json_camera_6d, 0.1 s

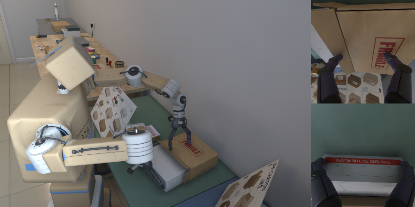R -21 338 1101, 26 71 65, -57 -43 70, 126, tips 0 -96 132, 0 96 133. L 125 210 1171, 5 98 16, 81 -14 57, 105, tips 0 61 146, 0 -60 147. Base. Camera 1684, 5 -87 -50
{"right": {"position": [-0.021, 0.338, 1.101], "rotation": [-0.780, 0.553, -0.292, -0.568, -0.432, 0.700], "gripper": 0.126, "thumb": [0.000, -0.096, 0.132], "index": [0.000, 0.096, 0.133]}, "left": {"position": [0.125, 0.210, 1.171], "rotation": [-0.585, -0.103, 0.805, 0.809, -0.139, 0.571], "gripper": 0.105, "thumb": [0.000, 0.061, 0.146], "index": [0.000, -0.060, 0.147]}, "base": [0.000, 0.000, 0.000]}

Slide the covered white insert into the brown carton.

{"right": {"position": [0.005, 0.330, 1.116], "rotation": [-0.745, 0.633, -0.211, -0.568, -0.435, 0.698], "gripper": 0.126, "thumb": [0.000, -0.096, 0.132], "index": [0.000, 0.096, 0.132]}, "left": {"position": [0.124, 0.211, 1.171], "rotation": [-0.586, -0.104, 0.803, 0.809, -0.130, 0.573], "gripper": 0.104, "thumb": [0.000, 0.060, 0.147], "index": [0.000, -0.061, 0.147]}, "base": [0.000, 0.000, 0.000]}
